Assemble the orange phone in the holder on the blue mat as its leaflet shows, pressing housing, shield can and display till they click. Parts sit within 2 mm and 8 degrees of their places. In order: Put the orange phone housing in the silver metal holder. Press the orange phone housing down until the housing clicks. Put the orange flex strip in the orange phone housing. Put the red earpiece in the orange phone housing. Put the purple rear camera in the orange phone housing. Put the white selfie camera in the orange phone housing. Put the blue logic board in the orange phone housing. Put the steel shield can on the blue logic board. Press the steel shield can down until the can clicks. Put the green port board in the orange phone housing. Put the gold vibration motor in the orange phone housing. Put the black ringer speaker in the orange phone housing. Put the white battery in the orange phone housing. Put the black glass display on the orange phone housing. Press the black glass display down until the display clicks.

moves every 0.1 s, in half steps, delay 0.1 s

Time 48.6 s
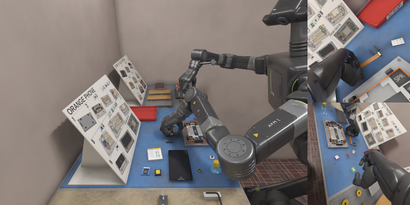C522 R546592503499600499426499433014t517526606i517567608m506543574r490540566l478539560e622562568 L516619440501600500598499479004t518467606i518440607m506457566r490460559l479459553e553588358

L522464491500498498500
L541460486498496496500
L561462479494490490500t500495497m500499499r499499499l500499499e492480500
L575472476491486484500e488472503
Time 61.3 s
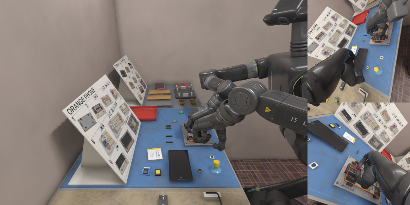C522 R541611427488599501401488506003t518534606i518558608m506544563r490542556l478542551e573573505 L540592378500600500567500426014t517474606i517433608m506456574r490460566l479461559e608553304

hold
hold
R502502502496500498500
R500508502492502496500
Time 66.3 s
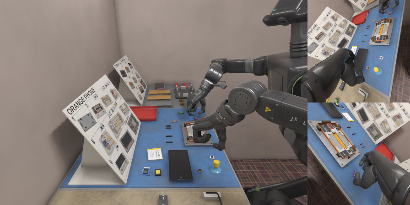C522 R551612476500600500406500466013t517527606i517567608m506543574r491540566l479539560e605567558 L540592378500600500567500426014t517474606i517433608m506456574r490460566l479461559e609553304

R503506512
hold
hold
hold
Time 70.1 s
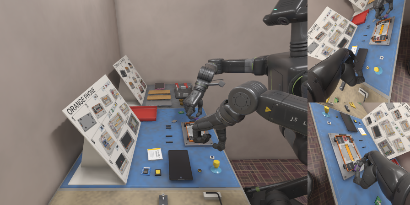C522 R546609460503600497424501435009t518530607i518562608m507545563r490541556l478542551e595565550 L540592378500600500567500426014t517474606i517433608m506456574r490460566l479461559e609552304

R476494423494444496500
R478496425496444496500
R478500425496444494500
R478502423498446494500
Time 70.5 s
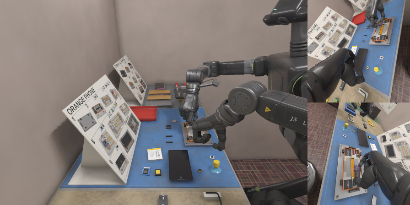C522 R541608444508600496455500411009t518530607i518562608m507545563r490543556l478542551e584567536 L540592378500600500567500426014t517474606i517433608m506456574r490460566l479461559e609552304

R479506427498452496500
R483508435498460498500
R488512451498472498500
R492512464498484500500e486502449
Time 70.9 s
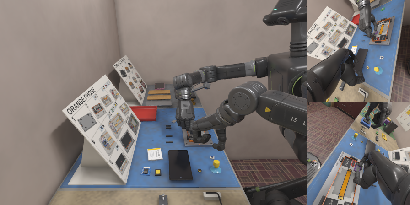C522 R536610430513599498487500401009t518530607i518562608m507545563r490543556l478542551e576570517 L540592378500600500567500426014t517474606i517433608m506456574r490460566l479461559e609552304

R495510480
hold
hold
R502498500500500500500
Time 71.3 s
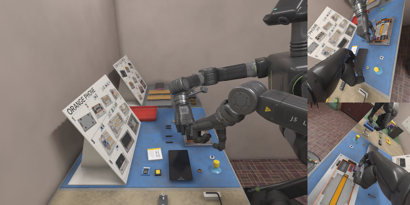C522 R535612424514599499495499400009t518530607i518562608m507545563r490543556l478542551e574570510 L540592378500600500567500426014t517474606i517433608m506456574r490460566l479461559e609552304

hold
hold
R500502502504498494500
R500506502505496488500
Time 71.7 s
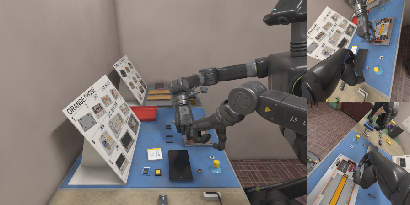C522 R535612424514599499495499400009t518530607i518562608m507545563r490543556l478542551e574570510 L540592378500600500567500426014t517474606i517433608m506456574r490460566l479461559e609552304

R500508500504496490500
R502506500
hold
R502498502
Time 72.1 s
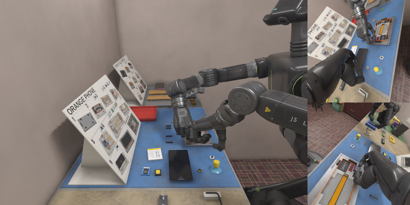C522 R535614424520598501497502400009t518530607i518562608m507545563r490543556l478542551e573571506 L540592378500600500567500426014t517474606i517433608m506456574r490460566l479461559e609552304

R500498500
R498498498
hold
R500498500
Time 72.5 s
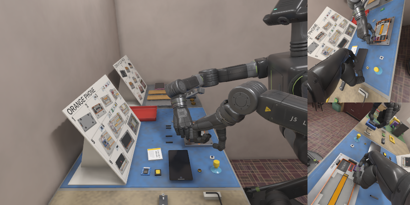C522 R535614424520598501497502400009t518530607i518562608m507545563r490543556l478542551e573571506 L540592378500600500567500426014t517474606i517433608m506456574r490460566l479461559e609552304

R500500500
hold
R500502500
Rt499505497i501495498
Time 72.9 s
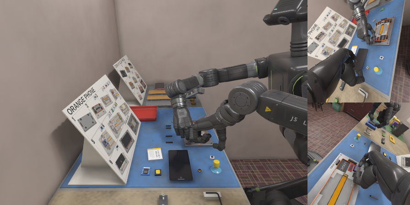C522 R535614424519598501497502400009t519530607i518562608m507545563r490543556l478542551e573571506 L540592378500600500567500426014t517474606i517433608m506456574r490460566l479461559e609552304

Rt499502499i500498499
Rt500499500i500501500
Rt500498500i500502500
Rt500498500
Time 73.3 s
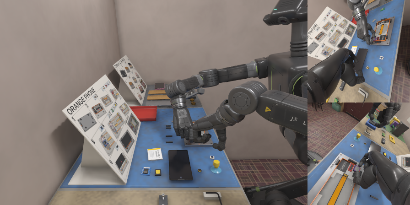C522 R534614424519598501497502400009t519530607i518562608m507545563r490543556l478542551e573571506 L540592378500600500567500426014t517474606i517433608m506456574r490460566l479461559e609552304

Ri500502500
hold
R502498504i500502500m500499503r500499502l500499501
Rt499501499i499501500m500498506r500497503l501497503
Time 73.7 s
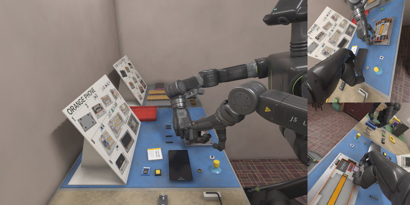C522 R534614423519598501497502400012t519528607i518564608m507545563r490543556l478542551e573571506 L540592378500600500567500426014t517474606i517433608m506456574r490460566l479461559e609552304

Rm500498507r500498506l500499504
Rm500499507r500499504l500499503
Rm500500505l500501504
Rr500501504l501499504
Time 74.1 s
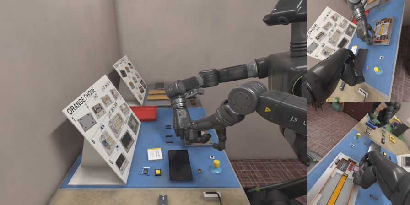C522 R534614424520598501497502400010t518529606i517565608m507543571r490541561l478540555e573571506 L540592378500600500567500426014t517474606i517433608m506456574r490460566l479461559e609552304

Rm500501502l501499504
R502490504t500497500i500503500 L506498508500506500500t500498500i500501500
R504478508r500500502 L511502518500514500500t500497499i500503499m500500499r500500499
R507462526500502500500i500502500r500499501 L515506529500528500500t500498500i500502500m499500500r499500500
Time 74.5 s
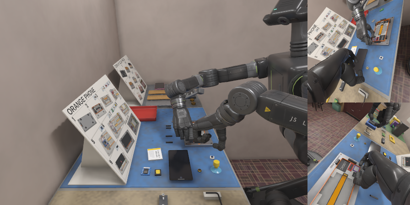C522 R534614424520598501497502400013t518528606i517566608m507544574r490541565l479539559e573571506 L540592379500600500565500424013t517473606i517433608m506456574r490460566l479461559e609552304

R510450550500506502500 L518512535500544500500
R514446575500514504500e516474581 L520516539500556500500t500497499i500503499m500500499r500500499l500500499
R516448591500522506500e529474599 L520520539500562500500t500501500i500501500m500500501r500500501l500501500
R519458599500528506500e539478604 L520522539500564500500t500499499i500503499m501500500r501500500l500500499
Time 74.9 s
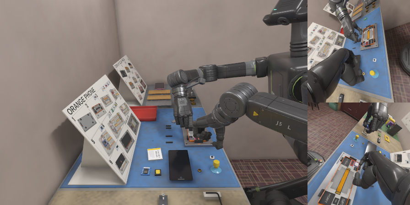C522 R536604435518598501490502401015t518526606i517568608m507544574r490540566l479539559e575567516 L543595385500600500539500408009t517471606i518436607m506456573r490460565l479461559e603554305

R519462599500530506500e549482602 L518526539500564500500t500500501i500500501m500500501r500500501l500500501
R521472601500532506500e557484599 L520536537500564500500t500499500i500502500
R519474601500534508500e562484593 L518542535500560500500t500499501i500499501
R519478601502534508500e568484587 L517548531500550500500
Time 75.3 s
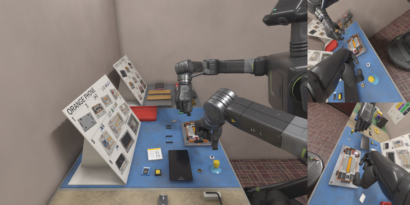C522 R539598455512599497469501405015t518526606i517568608m507544574r490540566l479539559e584563537 L547602393500600500495500400008t517470606i518437608m506457574r490460566l478461560e592558309

R521480599502534508500e570486579 L515552527500536500500i500499500
R521482599504536508500e574486573 L511548520500520500500
R519484601504536508500e577486566 L507538512500508500500
R519484601504534506500 L504522506
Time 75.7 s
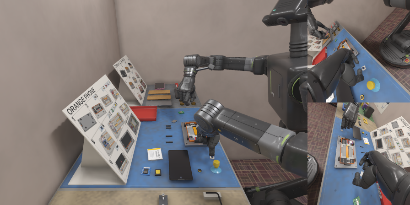C522 R542595475506600497446501416015t518526606i517568608m507544574r490540566l479539559e599561554 L549612398501600500473501404008t517470607i518436608m506456574r490460566l478461560e584562313

R519486601504532506500
R519488595504528506500
R516492583504524504500
R513496565504516502500
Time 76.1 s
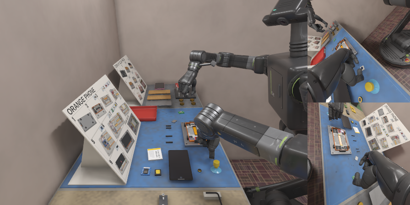C522 R545592494501600499430499429015t518526606i517568608m507544574r490540566l479539559e615559565 L549614398500600500473501404008t517470607i518436608m506456574r490460566l478461560e584563313

R508496546502508500500
R505496526
R503498512
R502498504
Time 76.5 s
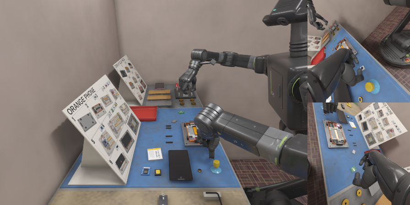C522 R546592503500600500426500433015t518526606i517568608m507544574r490540566l479539559e622559568 L549614398500600500473500404008t517470607i518436608m506456574r490460566l478461560e584563313

hold
L502498500
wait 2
R502498498
L500498498
R502498498
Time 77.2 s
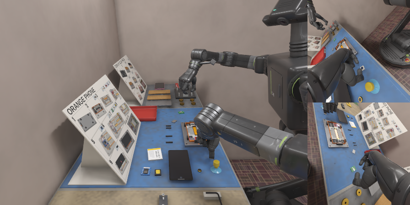C522 R546592503500600500426500433015t518526606i517568608m507544574r490540566l479539559e622559568 L549614398500600500473500404008t517470607i518436608m506456574r490460566l478461560e584563313

hold
hold
hold
L502504500
L502510500
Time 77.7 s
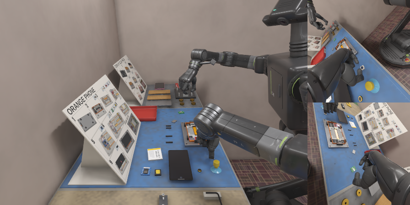C522 R546592502500600500426500433015t518526606i517568608m507544574r490540566l479539559e622559568 L549614398500600500473500404008t517470607i518436608m506456574r490460566l478461560e584563313

L502516500498502502500
L502516500
L502514500
L502512500
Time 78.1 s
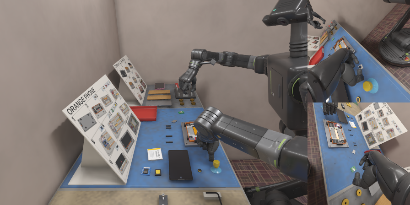C522 R546592502500600500426500433015t518526606i517568608m507544574r490540566l479539559e622559568 L549617398500600500472500404008t517470607i518436608m506456574r490460566l478461560e584564313

hold
L502504500
hold
Lt500495500i500505500
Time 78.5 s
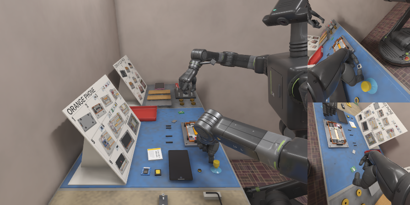C522 R546592502500600500426500433015t518526606i517568608m507544574r490540566l479539559e622559568 L549619398500600500472499404008t517470607i518436608m506456574r490460566l478461560e584564313

hold
Li500505500
Lt500501499i500501499
Lt501500498i501503498m500500499r500500499l500500499
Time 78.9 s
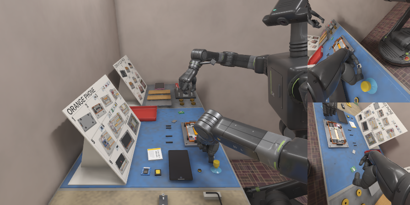C522 R546592502500600500426500433015t518526606i517568608m507544574r490540566l479539559e622559568 L549619398500600500472499404003t517466607i518439608m506456574r490460566l478461560e584564313

Lt501497497i501505497m500500497r500500497l501500497
Lt501495497i501505497
Lm500500497r500500497
Lt500494498i501506498m500500497r500500497l501500498
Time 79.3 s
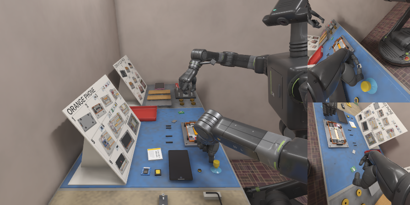C522 R546592502500600500426500433015t518526606i517568608m507544574r490540566l479539559e622559568 L549619398500600500472499404003t518467606i518440607m506456571r490460564l479461557e584564313

Lm500500497l501500498
Lm500500497r500500497l500500498
Lm500500497r500500497l500500498
hold
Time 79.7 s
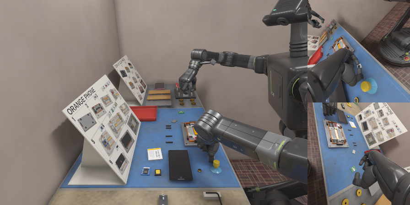C522 R546592502500600500426500433015t518526606i517568608m507544574r490540566l479539559e622559568 L549619398500600500472499404003t517467606i518441608m506456567r490460560l479461554e584564313

L502496502m500500497r500499497l500499498
L500488502
L498476506
L491464524500496500500i501506497m500499498r500499499l500499499e479492513
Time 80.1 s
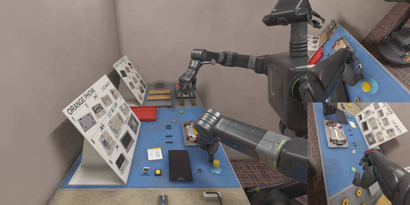C522 R546592502500600500426500433015t518526606i517568608m507544574r490540566l479539559e622559568 L549618398500600500472499404003t517467606i518441608m506456565r490459558l479460553e584564313

L484460545496492500500
L473464569492488502500
L466474584490482502500r499499499l500499499
L464484592488480503500
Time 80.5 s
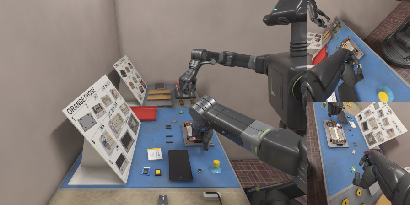C522 R546592502501600500426500433015t518526606i517568608m507544574r490540566l479539559e622558568 L543611410499600495480495402004t517467606i518441608m506455563r490459557l478459552e572564322

L464492588488480503500
L470500578490482502500
L477506561494486502500
L484510543496492502500e470496539
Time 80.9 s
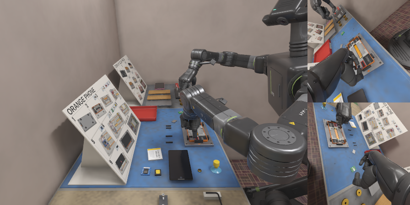C522 R546592503500600500426500433015t518526606i517568608m507544574r490540566l479539559e622558568 L537611426500599488492488401004t517467606i518441608m506455563r490458556l478458551e559566336

L489510527e483500523
hold
hold
hold
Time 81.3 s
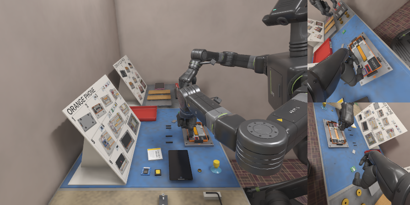C522 R546592503500600500426500433015t518526606i517568608m507544574r490540566l479539559e622558568 L535612429499599487494487401004t517467606i518441608m506455563r490458556l478458551e557566339

L502498500
hold
L502502500500498504500
L500506498498496508500
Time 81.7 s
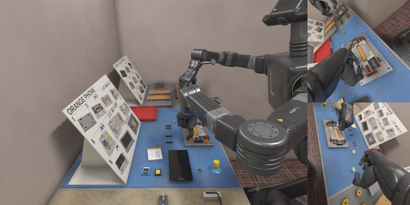C522 R546592503500600500426500433015t518526606i517568608m507544574r490540566l479539559e622558568 L535612429499599487494487401004t517467606i518441608m506455563r490458556l478458551e557566339

L502506498498496510500
L502506500
L502504500
hold
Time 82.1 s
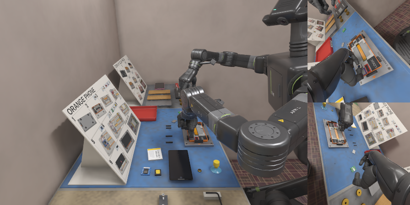C522 R546592503500600500426500433015t518526606i517568608m507544574r490540566l479539559e622558568 L535614429494599486497486401004t517467606i518441608m506455563r490458556l478458551e557566338

L500500500
hold
L498498500
hold
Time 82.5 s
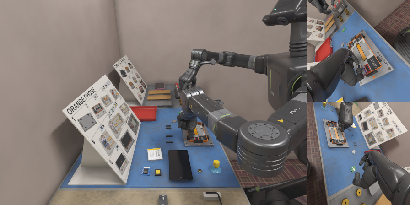C522 R546592503500600500426500433015t518526606i517568608m507544574r490540566l479539559e622558568 L535614429494599486497486401004t517467606i518441608m506455563r490458556l478458551e557566338

L500498498
L500502498
hold
hold
